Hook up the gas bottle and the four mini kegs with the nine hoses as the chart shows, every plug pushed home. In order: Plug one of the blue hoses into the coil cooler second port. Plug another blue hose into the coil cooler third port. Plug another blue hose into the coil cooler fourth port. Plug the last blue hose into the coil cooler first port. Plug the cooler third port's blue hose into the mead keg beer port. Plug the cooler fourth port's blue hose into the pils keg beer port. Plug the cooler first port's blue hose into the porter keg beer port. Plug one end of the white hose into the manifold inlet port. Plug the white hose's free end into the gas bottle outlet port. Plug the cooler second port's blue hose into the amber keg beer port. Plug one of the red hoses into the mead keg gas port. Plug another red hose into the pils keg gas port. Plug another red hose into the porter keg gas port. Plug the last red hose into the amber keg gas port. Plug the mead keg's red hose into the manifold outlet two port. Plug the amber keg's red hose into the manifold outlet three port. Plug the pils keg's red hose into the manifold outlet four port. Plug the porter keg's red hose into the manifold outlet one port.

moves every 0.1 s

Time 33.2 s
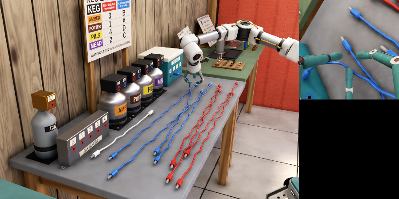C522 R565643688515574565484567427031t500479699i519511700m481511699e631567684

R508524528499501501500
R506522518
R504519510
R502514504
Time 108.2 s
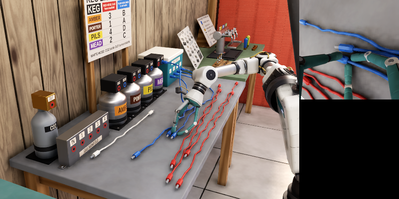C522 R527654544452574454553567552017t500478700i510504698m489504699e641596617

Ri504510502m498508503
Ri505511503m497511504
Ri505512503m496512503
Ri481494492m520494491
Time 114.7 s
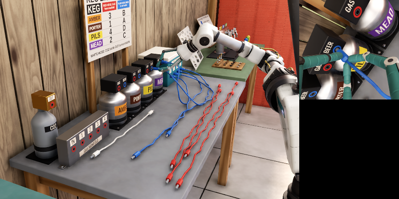C522 R512610636430563534556578473011t500479699i507500695m491500696e647595616

R487498505505499509500
R486497506505499510500i481495492
R483497507505499510500i481492491m521491490
R482497508i480491491m521491490
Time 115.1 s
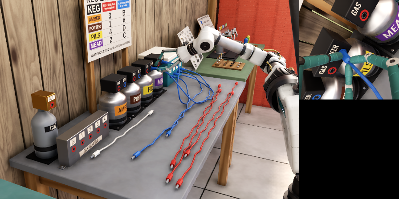C522 R509610638424554536549584477013t500479699i507505695m491505695e649596615

R484496507i480491491
R485496506
R487498505501500502500
R494500502
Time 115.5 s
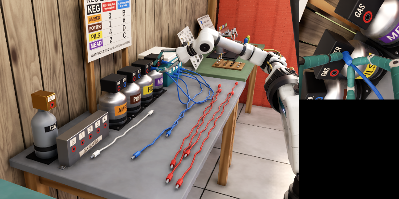C522 R508609638423552536547585478018t500479699i506510693m491510694e649596615

R501503499e508508497
R506504496
R508503495501500502500
R507501496i480493492m521493491
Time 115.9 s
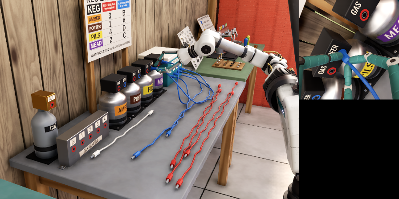C522 R509611638422551536546586479012t500479699i506502693m491502694e651598614

Rm522496491
R503498497i480494491m521495491
Rm521495490
hold
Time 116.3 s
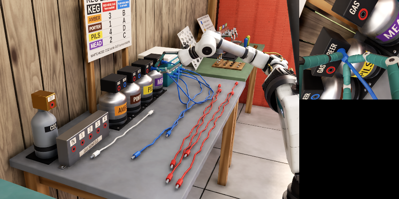C522 R510611637421550536545587479011t500479699i506500693m491500694e653599614

hold
Rt500499500i515513507m489513506
R503497497i518515508m487516507
R505497497i519516508m486516507
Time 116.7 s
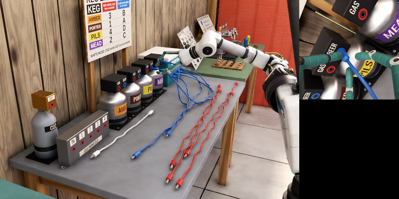C522 R510611637421550537545587479033t500478699i520513700m480513700e653599614

R505496497i504502501m496502501
R506490495i496497499m502496499
R507483490i495495498m504495498
R509476478500498500500
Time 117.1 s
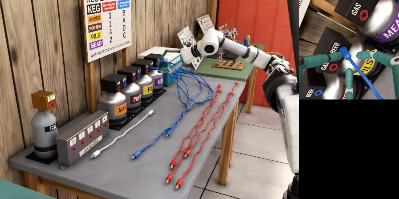C522 R512608635421550536545587479031t500478699i519511700m481511699e654599614

R510475464500496499500
R508479450499491498500
R505486442499486496500e498501501
R502496437499482495500e496501501
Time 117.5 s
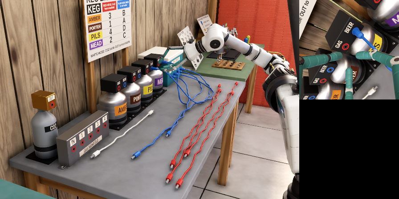C522 R514602619419552528550585483031t500478699i519511700m481511699e653599614

R499502435499481495500e495500502
R497507435499480495500e494498502
R496511435499480495500
R495514436499480495500
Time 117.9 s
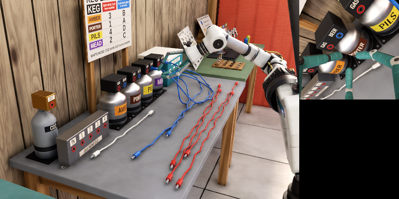C522 R513605597418557509557582495031t500478699i519511700m481511699e651598615

R494516436499480495500
R493518437499480495500
R492518437500479495500
R491520437500479495500
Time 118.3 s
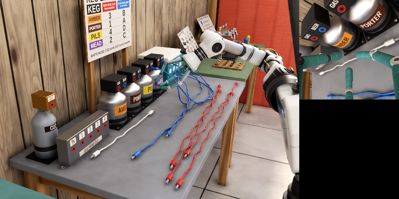C522 R510612575422562491561579508031t500478699i519511700m481511699e645594616

R490521437501480495500
R490522438501480495500
R490523438501480495500
R490524438501480495500
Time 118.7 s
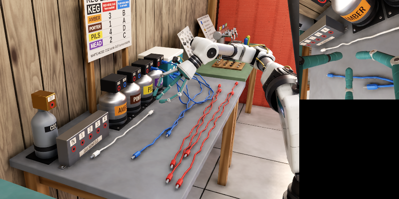C522 R507620554430567475562575523031t500478699i519511700m481511699e634588618

R489524438501480496500e456484503
R489525438502480496500
R489525439502480496500
R488526440503480496500
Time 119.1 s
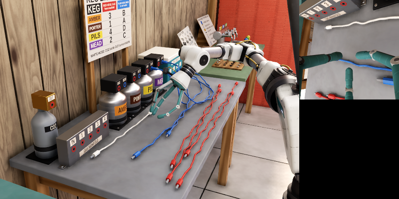C522 R504628533441571461559571538031t500478699i519511700m481511699e617583618

R488527442503481496500
R489526447503483497500
R490523453502485498500e454495489
R493519463501490498500
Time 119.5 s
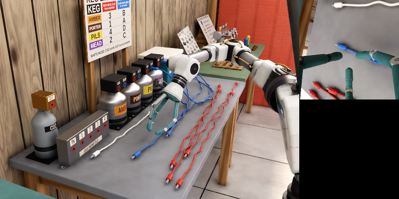C522 R501637516452574453553567552031t500478699i519511700m481511699e598579615

R494515473
R497510483500498500500
hold
hold
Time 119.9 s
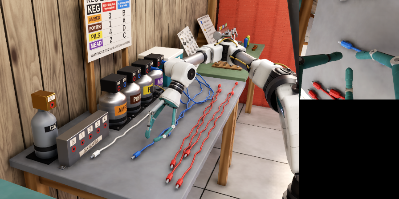C522 R500641511453574452552567553031t500478699i519511700m481511699e591578612

hold
R501499499
hold
R495504496
R483512490
R475520485
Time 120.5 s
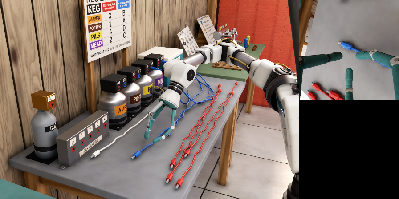C522 R498642510453574452552567553031t500478699i519511700m481511699e589579612

R473524484501501500500
R479523487
R487520491e483505493
R494517494e491506497
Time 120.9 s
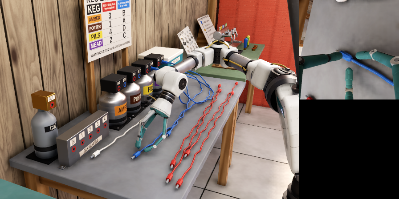C522 R490650506453575453552567553031t500478699i519511700m481511699e579580608

R498512497e496505499
R500507498e499504500
R501504499500500500500e501503501
Ri500503500
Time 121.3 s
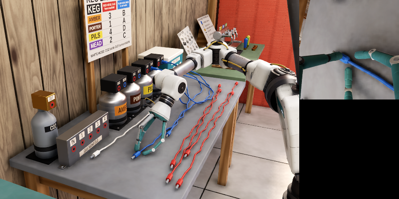C522 R489653505453574453552567553028t500478699i518508699m482508698e578580607

Ri500504501m499503502
R501502498m499504502
Ri501505502m499505502
Ri488495501m512496501
Ri475489491m526489490
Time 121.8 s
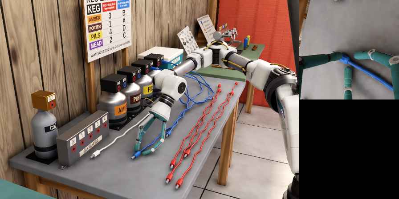C522 R489653506453574453552567553024t500478699i516507699m484506700e578580607

Ri479491491m522491490
Ri485493491m518493490
Rt500501500m519494491
Rm521493491
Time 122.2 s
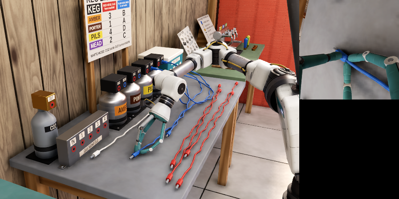C522 R489654505453574453552567553013t500477699i508500695m493500696e578581607

hold
Ri484497494m521493490
Rt500502500m521493490
Rm521492490
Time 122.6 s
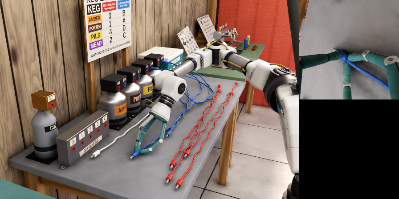C522 R489654505453574453552567553013t500477700i509499695m493499696e578581607

Rm522492490
hold
hold
R505491500
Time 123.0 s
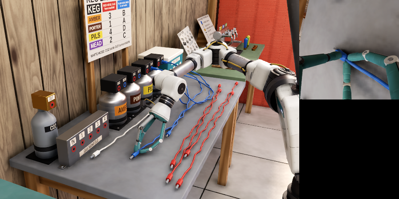C522 R489654505453574453552567553013t500476700i509498695m494498696e578581607

R509481503500501500500
R515469512500507500500
R520462524499513501500
R522459537499519502500
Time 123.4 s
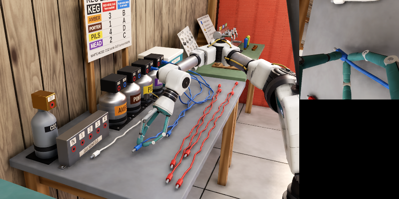C522 R493646509450574455555567549013t500476700i509498695m494498696e585578610

R522461547499522502500e556494519
R520464553499524502500e557499517
R518467555499524502500e557502515
R517469557499525502500
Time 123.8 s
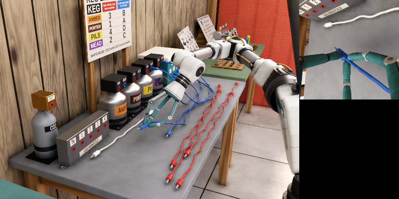C522 R499634527438572468564570533013t500476700i509498695m494498696e603576616

R515471559499525502500
R514473560500525502500
R513475560500525503500
R512476560500525503500
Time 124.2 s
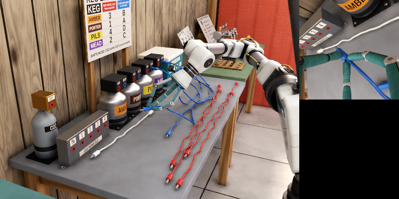C522 R503625548430570486569572513013t500476700i509498695m494498696e618580618

R511477561500525503500
R510478562501525502500m522492489
R508479562501525502500m523492489
R506480562501524503500m523491488
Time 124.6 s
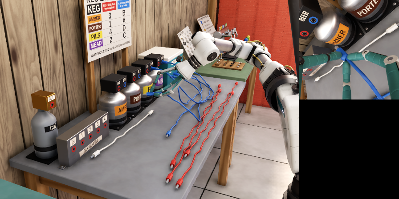C522 R506618570427568507567574493013t500477700i509498695m494498695e628584618

R504481561501524503500
R502484556501522503500m524491488
R500487549502519502500
R497491539502514501500m524490487
